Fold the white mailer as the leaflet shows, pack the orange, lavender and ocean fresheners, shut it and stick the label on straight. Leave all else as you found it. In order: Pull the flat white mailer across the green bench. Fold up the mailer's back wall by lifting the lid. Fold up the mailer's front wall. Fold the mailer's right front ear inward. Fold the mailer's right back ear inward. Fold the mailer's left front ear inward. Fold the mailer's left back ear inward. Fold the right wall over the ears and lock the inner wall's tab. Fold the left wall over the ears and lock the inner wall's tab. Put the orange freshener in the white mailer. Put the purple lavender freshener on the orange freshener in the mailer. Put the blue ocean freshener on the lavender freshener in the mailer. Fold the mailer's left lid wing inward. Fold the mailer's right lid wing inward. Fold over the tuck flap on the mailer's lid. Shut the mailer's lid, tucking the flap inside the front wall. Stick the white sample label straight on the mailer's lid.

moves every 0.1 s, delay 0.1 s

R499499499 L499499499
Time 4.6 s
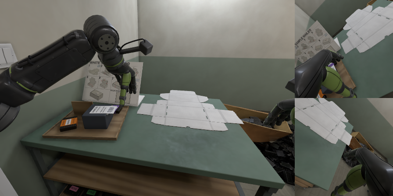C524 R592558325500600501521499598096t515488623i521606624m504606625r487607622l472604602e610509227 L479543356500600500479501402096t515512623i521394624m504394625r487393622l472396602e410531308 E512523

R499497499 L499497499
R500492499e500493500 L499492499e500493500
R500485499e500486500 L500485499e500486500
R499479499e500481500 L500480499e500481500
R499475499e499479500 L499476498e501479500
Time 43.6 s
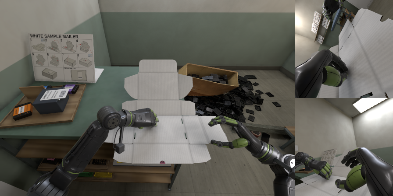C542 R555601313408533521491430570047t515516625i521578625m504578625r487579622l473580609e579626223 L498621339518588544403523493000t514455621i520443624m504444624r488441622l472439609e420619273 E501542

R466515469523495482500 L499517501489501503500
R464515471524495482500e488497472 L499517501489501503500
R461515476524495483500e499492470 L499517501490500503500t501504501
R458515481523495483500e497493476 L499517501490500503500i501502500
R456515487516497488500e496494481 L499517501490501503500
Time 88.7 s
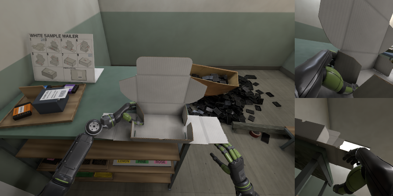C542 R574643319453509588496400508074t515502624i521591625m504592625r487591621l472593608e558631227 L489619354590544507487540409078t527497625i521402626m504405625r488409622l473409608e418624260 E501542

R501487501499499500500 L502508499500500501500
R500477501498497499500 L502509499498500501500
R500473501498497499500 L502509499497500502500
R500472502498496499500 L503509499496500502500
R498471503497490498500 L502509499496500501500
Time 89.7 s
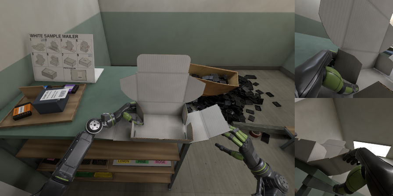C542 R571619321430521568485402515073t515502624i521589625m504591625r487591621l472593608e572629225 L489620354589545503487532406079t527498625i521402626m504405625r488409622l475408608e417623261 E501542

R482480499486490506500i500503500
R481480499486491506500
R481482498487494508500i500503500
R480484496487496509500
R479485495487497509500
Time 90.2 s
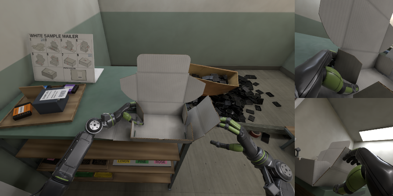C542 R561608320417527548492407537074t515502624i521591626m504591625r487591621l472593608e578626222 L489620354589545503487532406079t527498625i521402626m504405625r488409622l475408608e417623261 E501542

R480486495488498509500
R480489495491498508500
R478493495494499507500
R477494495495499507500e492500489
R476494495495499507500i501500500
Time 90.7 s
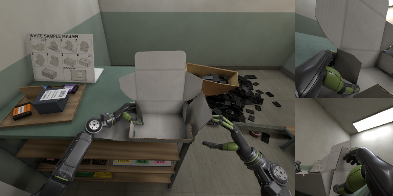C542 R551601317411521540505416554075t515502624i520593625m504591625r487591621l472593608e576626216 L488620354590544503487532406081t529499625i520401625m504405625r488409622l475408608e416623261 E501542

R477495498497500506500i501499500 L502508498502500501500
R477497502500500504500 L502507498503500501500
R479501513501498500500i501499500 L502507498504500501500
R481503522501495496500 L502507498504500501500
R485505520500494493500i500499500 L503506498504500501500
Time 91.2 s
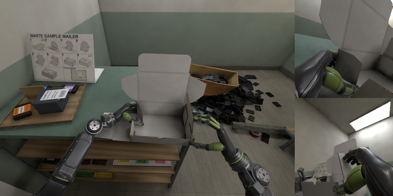C542 R538600317408515538511419558075t515502624i521592625m504591625r487591621l472593608e571628216 L489620354590544504487534407081t528500625i520402625m504405625r488409622l474408608e417624261 E501542

R488506512498494491500 L503505498505500501500
R489507507497494489500t497503500m500499500 L503505497506500501500
R491508505496494488500 L503505497506500501500
R495506503498496492500t495503500
R498503502t495503501m500499500
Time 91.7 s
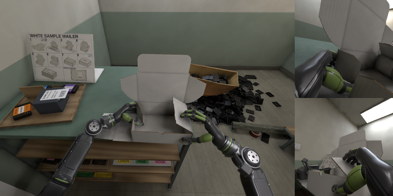C542 R532603323409531526490421561075t518501624i522591625m504592625r487592621l472593608e580626226 L488620354590543506487539409080t530499625i519402625m504405625r488409622l473408608e418624260 E501542

R499501501500500499500t494503501
Rt493503500r500499501
hold
R499502501500499499500t497503500i499498500m500499500l500495501
R498504502498498493500t499506500i499496500m500498500
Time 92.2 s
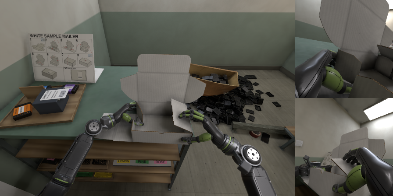C542 R531603323409534524487422561074t516502625i522591625m504591625r487593622l472593608e582625227 L488620354590543506487539409080t530499625i519402625m504405625r488409622l473409608e418624260 E501542

R496506502497497487500t499508500i500495500m500497500r500499500
R497506501497497487500e527487510
R499504500497497489500t497502500i500499500m500499500e524487509
R499504500497498489500t496498500i500501500m500501500
R500504500497498489500t497498500r500499500
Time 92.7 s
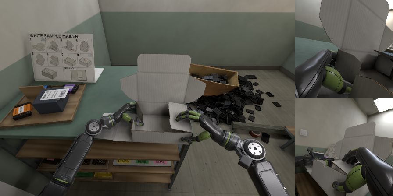C542 R530605323416550518471429564064t520509625i521586625m504589625r487593622l472589609e592620231 L488619354590543506487539409080t530499625i519402625m504405625r488409622l473409608e418624260 E501542

R501504499498495487500t499500500m500501500r500499500l500499500
R502505497499493485500t501501500r500501500l500501500
R503505497499493483500t501500500i500501500m500499500r500501500
R503504496499493483500t496500500i500499500m500499500r500499500l500496501
R504503496500493484500t496499500i500499500m500496500r500491500l499500500 L503505498
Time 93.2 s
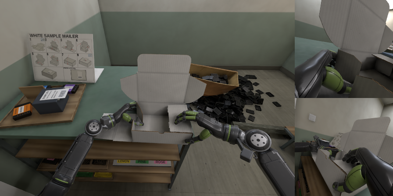C542 R532608322430571511450440562067t519507625i521588625m504591625r487596621l473592608e603612237 L488619354590543506487539409080t530499625i519402625m504405625r488409622l473409608e418624259 E501542

R504502497500493484500t497500500m500499500r500497501l500496501
R504502497500493484500t499506500i500498500m500498500
R505502498501493485500t498508500i500497500r500498501
R505502503503489489500i500497500m500497500r500498500
R505503509505485493500t497505499i500497500m500496500r500499500
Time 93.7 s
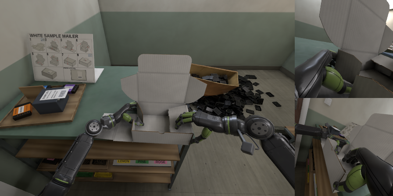C542 R534609321452588505427457554063t518510625i521585625m504591625r487595622l472589609e610604246 L489619354590543506487539409080t530499624i519402625m504405625r488409622l473409608e418624259 E501542

R505503512507483496500t496506499i500496500m500495500r500499500
R504503513507483496500t495507499i500496500r500498500
R501503514507486494500t494508499i500495500m500494500r500499500l500499500
R499503516507490493500t493509499r500499500
R498503517507491493500t491506500r500499500
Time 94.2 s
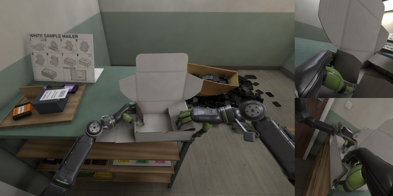C542 R537611326461592502411462526056t522513624i521581625m504587625r487592622l473587609e607602259 L488620354590542508489540409079t530497625i519401625m504405625r488409622l473409608e418625259 E501542

R496503517507490493500t490507500
R496504517508490493500
R495505516508491492500t493509499r500499500
R495508514508495490500t494510499m500498500l500499500
R495511512509499489500t495512499i500498500r500499500
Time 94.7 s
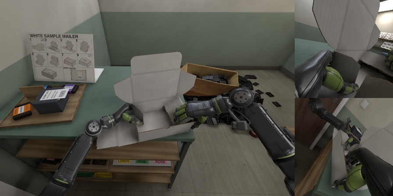C542 R537612334475596509404474507054t518512625i521579625m504583625r487591622l473586609e602599270 L488619354590543507488541409077t527496625i521402626m504405625r488409622l473409608e418624259 E501542

R496513510511501489500i500497500r500499500
R497513508510500490500t497513499i500496500m500498500r500498500
R497508505506500494500t498514498i500495499m500497499l499499500
R497505503t497515497i500494499m500496499r500498500
Rt496516497i500494499r500498500
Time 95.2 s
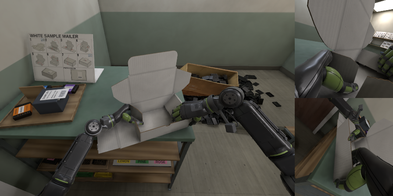C542 R537616339494597523400493505048t517516624i521576625m504581625r487589622l473585609e602598273 L488619354590543507487541410076t527495625i521403626m504405625r488409622l473409608e418624260 E501542

Rt496518497m500497500r500498500l500499500
Rt497519497i500494500m500497500r500498500 L504507498
hold
Rt497515498i500496500r500498500l500499500
R498503501t499505500i500499500m500500499r501500500l500499500
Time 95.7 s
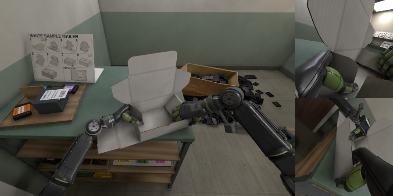C542 R537616339495597523400493506043t518517624i521573625m504578625r487587622l472583609e601598273 L488619354590543507487541410076t527495625i521403626m504405625r488409622l473409608e418624260 E501542

R500502501t500499500i500502500m500502500r500502500l500502500
R501502501t500497500i500504500m500505500r500505500
R502501501t499495500i500506500m500506501r499507500l500506500
R503500501t497488500i500514500m500512501r500509500l501505500
R503499501t496487500i501515500m500509501r500503500l501502500
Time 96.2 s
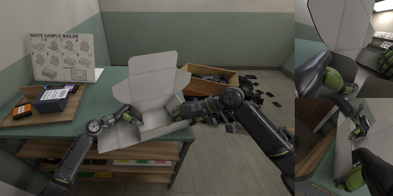C542 R538616339494597524400493505051t519514624i520578625m504582625r487590622l472587609e602598272 L489619354590543507487541410076t527495625i521403626m504405625r488409622l473409608e418624259 E501542

R503498500500500500500t497492500i501513499m500507500r500498500l500502499
R503498500t498498500i501505500r500495500
R503497501t499501500i500498500r500496500
R503497501i500497501m500501500r500501500l500498501
R504497505498497503500t500508500i499494500m500498500r500499500l500497501
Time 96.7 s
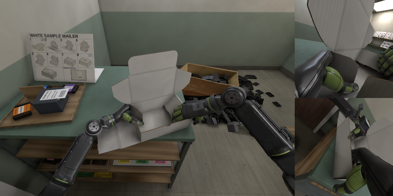C542 R539616340494597523400493505075t515503624i521593625m504593625r487592622l473591608e602597272 L489619354590543507487541410076t527495625i521403626m504405625r488409622l473409608e418624259 E501542

R504497509496494505500i500495500m500497500
R503497510495492506500t500507500m500496500r500499500l500498500
R502498510495491506500t500505500i500495500m500495500r500499500l500497500
R499499511497490504500t500505500i499494500m500495500r500499500l500496500
R496500513499489502500i499494500m500495500
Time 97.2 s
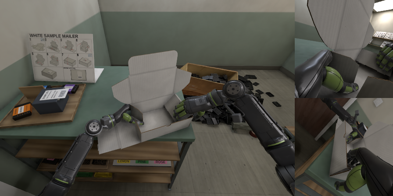C542 R541614344483597515401484494062t515512624i521588625m504590625r488592622l473587609e599596277 L489619354590543507487541409076t527495625i521403626m504405625r488409622l473409608e418624259 E501542

R494500514500488501500t500504500i500494500m500495500r500499500l500497500
R493500513500488501500t500504500i500494500m500496500l499497500
R492501515501489502500t500504499m500496500r500499500l499496500
R492502517502491503500t500504499i500495500m500496500l500496500
R493502515503494502500t500504500i500494500m500496500r500499500l500497500
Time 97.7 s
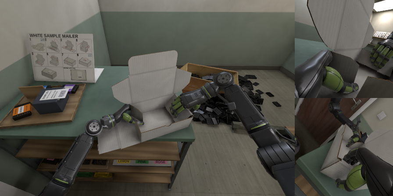C542 R537615351476597510406480472049t515518624i521581625m504583625r488590622l472581609e590592288 L489619354590543507487541409076t528495625i521403626m504405625r488409622l473409608e418624259 E501542

R495501511503497501500t500503500l500497500
R498501506502500501500t500495501i499498500m500498500r500489500l500502500
R499500502t500494500l500503500
Rt499494500
Rt500498500
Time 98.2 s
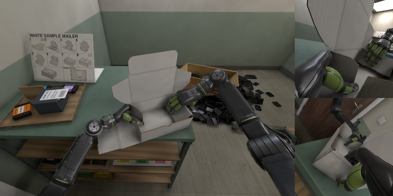C542 R534616356473595512408478467047t515517624i521579625m504579625r488581622l473580609e585590292 L489619354590543507487541409076t528495625i521403626m504405625r488409622l473409608e418624259 E501542

hold
R500500500502500498500t500502500r500495500l500495500
R499502501504500495500t501510499i500495500m500498500
R499503501505500492500t501518497i500490499m500495499
R499503502505500491500t502527493i500485497m500492498r500498500
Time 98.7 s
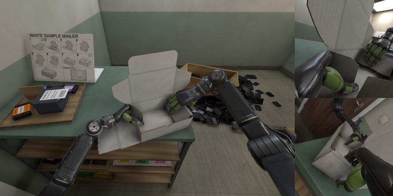C542 R534616357476596515408482466046t515517624i521579625m504578625r488576622l473577609e585590292 L489619353590543507487541409076t528495625i521403626m504405625r488409622l473409608e418624259 E501542

R500502503504500493500t502529491i500484497m500492498
R500501501503500496500
R499500499502500497500t501526491i499486497m500492499r500494500l500494500
R499500499501500497500i499486496m500492499r500492500l500492500
R500501499501500497500t501524491i499484496m500492499r500492500l500492500
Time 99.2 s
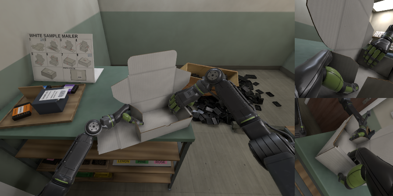C542 R536618358488597521406496466019t517533622i521567624m504568623r488572622l473575609e586590292 L488619353590543507487540409076t528496625i521403626m504405625r488409622l473409608e417624259 E501542

R501501499501500498500t501524490i500484496m500493499r500494500l500494500
R501501499501500498500t502524490i500485496m500494499r500496500l500496500
Rt502524490i500485496m500494499r500496500l500496500
Rt502522490m500495499r500496500l500496500
Rt502522490i500488496m500495499r500496500l500496500
